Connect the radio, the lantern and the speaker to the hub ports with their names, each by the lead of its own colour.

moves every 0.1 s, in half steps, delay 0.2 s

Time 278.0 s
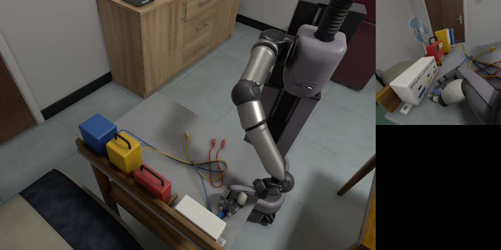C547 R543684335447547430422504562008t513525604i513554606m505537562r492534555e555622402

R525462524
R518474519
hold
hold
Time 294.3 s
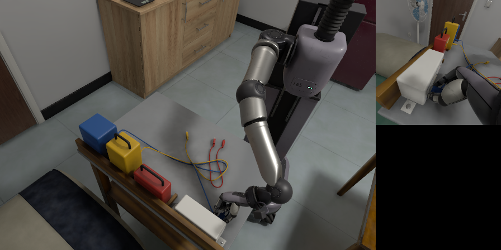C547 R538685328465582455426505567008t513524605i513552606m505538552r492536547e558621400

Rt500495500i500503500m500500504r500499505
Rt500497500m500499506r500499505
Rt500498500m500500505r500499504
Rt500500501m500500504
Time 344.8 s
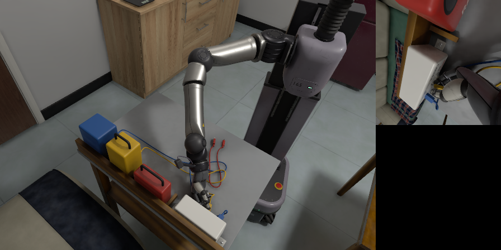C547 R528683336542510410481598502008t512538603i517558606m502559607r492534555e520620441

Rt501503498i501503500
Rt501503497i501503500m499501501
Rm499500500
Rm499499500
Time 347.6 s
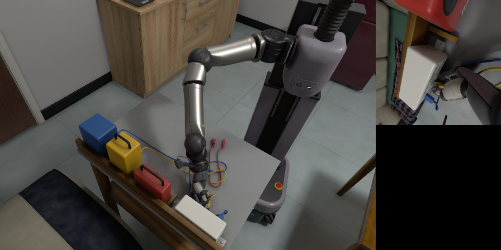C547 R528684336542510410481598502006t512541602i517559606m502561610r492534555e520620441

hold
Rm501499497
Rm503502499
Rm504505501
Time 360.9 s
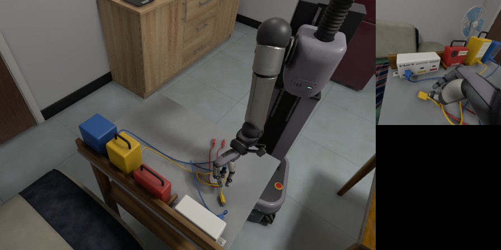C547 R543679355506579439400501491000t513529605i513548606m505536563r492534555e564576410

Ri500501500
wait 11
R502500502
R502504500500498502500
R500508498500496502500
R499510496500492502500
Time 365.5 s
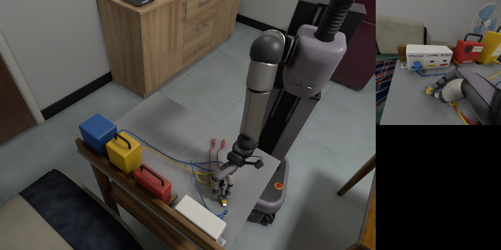C547 R543689349512579440402500480000t513531605i514547605m505537563r492534555e561586405

R497498507
R496494513
R493494519
R494496523t499500500
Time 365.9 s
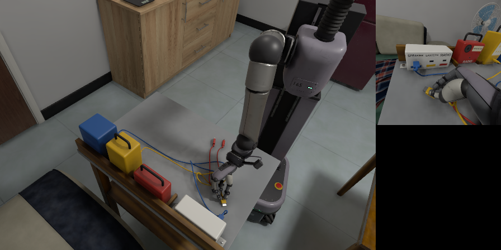C547 R543689349512579440402500480000t514531605i514548605m505537563r492534555e560587405

R493500519
R496502515
R497500509
hold
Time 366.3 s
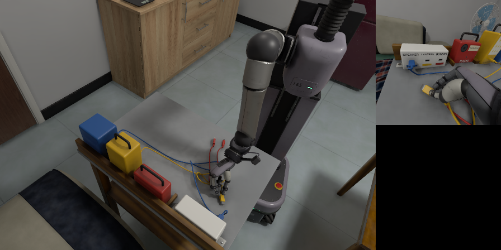C547 R541689352512579440402500480000t513531605i514548605m505537563r492534555e559586406

hold
hold
hold
R502494500498500502500t500495500i499504500
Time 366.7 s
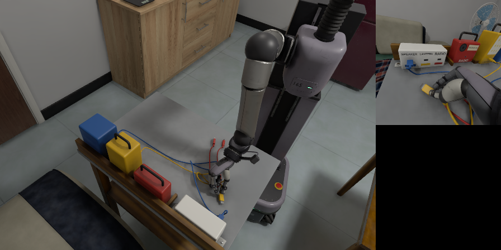C547 R541689353512579440402500480000t513531605i514548605m505537563r492534555e558586407

R502490502t500493500i499506500
R505488503497502507500
R505488505496506513500t500497500
R507490507495510519500
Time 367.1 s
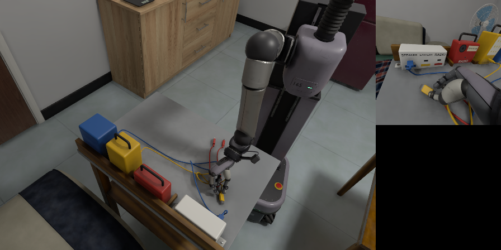C547 R541689353511579439402499480005t513526605i513552605m505537563r492534555e558585407

R510494508494512523500
R510496508494512525500
R510498508492512526500
R510498508494512523500
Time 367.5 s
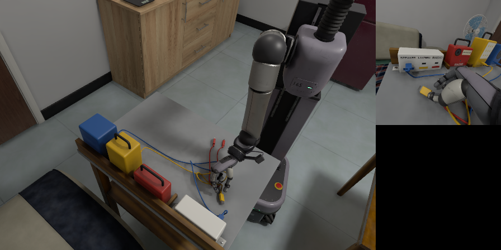C547 R542687354500578437402488486008t513525605i513553605m505537563r492534555e563586405

R507500507495510519500
R505498505496508513500
hold
hold
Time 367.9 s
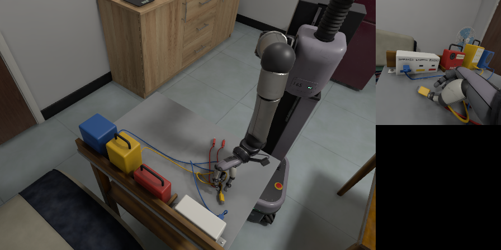C547 R542687355486575435403475493008t513525605i513553605m505537563r492534555e569589401

hold
R500504500501498496500
R500508498502496489500
R497514496501494484500
R495514497501494482500
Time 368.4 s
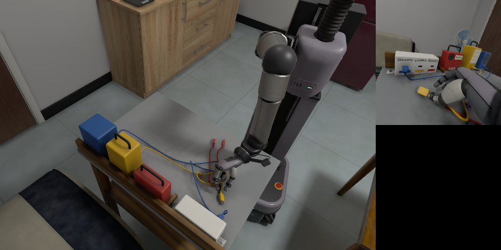C547 R542687356484574435404474494008t513525605i513553605m505537563r492534555e570590400

R495514497501494484500
R498510498
R500508500
R502506502
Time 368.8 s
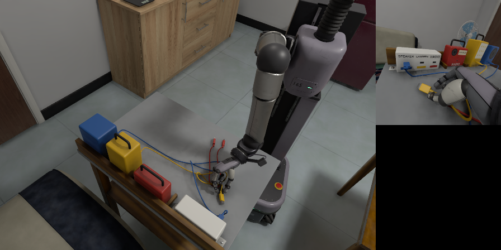C547 R542690355493576435402483491008t513525605i513553605m505537563r492534555e565590402

hold
hold
hold
hold
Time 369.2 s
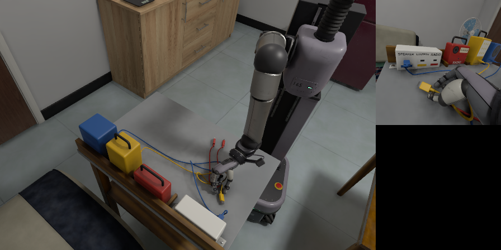C547 R542691355496576435402485490008t513525605i513553605m505537563r492534555e564591402

hold
R500500500t499505500i500496500
R500500498
Rt499506500i500496500
Rt500503499
Rt501511496i502489496m500499498r500500499
Rt502520491i504480491m500500497r500500497
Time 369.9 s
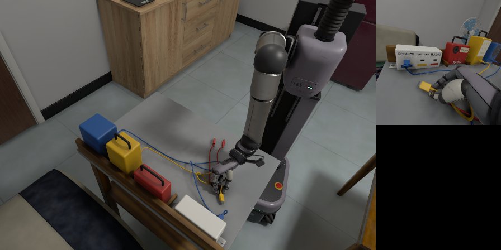C547 R542691355496576435402486490001t513530605i513550605m505537563r492534555e564591402

hold
Rt501517493i503484493m500500497r500500498
Ri503484493r500500498
Rm500500497r500500498
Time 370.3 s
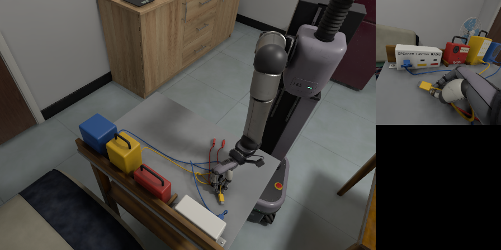C547 R542691355496576435402485490000t514534603i514546604m505537560r492534553e564591402

Rr500500498
hold
Rm500500498r500500498
hold
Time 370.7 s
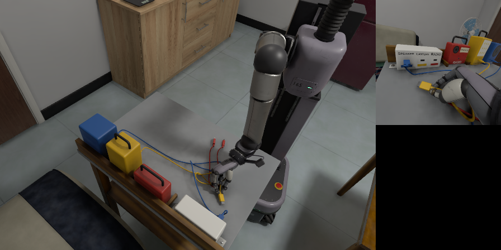C547 R542691355496576435402485490000t514534603i514547605m505537557r492534550e564591402

hold
Rt501516493m500500498r500501498
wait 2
R502492500t501517493i503483492m500501498r500501499
R502486500
R502476502
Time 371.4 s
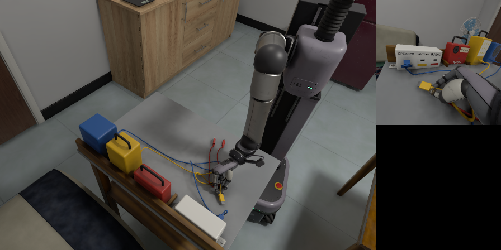C547 R542691355496576435402485490000t514534603i514547605m505537554r492535547e564591402

R502470502
R502464502
R502462500
R502468500
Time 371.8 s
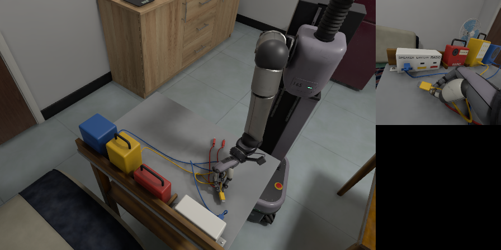C547 R542688355496576435402485490000t513534603i514547605m505538552r492536546e565588403

R500476500
hold
hold
hold
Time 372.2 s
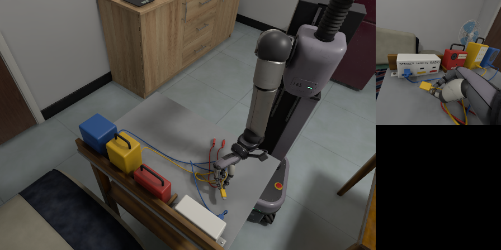C547 R542683355496576435402485490000t513534603i514547605m505538552r492536546e565584405

hold
R500500498499510494500
R497500496496522487500
R495500493493536481500
R492502489492544477500
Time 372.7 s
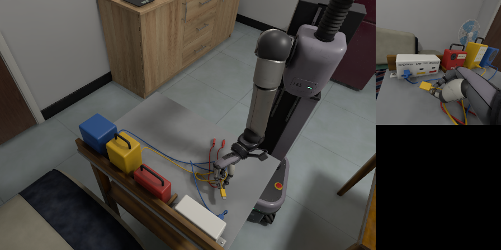C547 R541683354495576435401487492000t513534603i514547605m505538552r492536546e565583405

R492502487490548475500
R493504485490550475500
R493504483486550476500
R495504481486552476500
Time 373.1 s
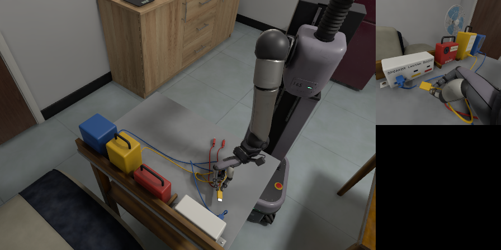C547 R540683353488573433402500518000t513534603i514547605m505538552r492536546e564584405

R496504478482552479500
R496504478482550481500t501510496i502488496
R494504477483544483500t500505498i501493498
R492504477483538487500t500506498
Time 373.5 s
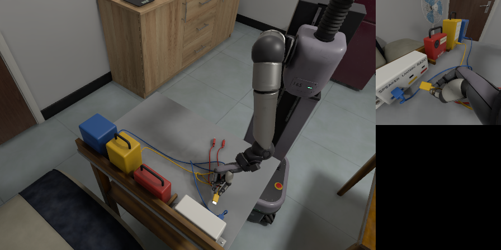C547 R538684349478570432412516545000t513534603i514547605m505538552r492536546e562587404

R488504478488526490500t500506498
R490504479493516495500i501493498m500499501r500500501
R491502485t500505499i501494498
R494500489
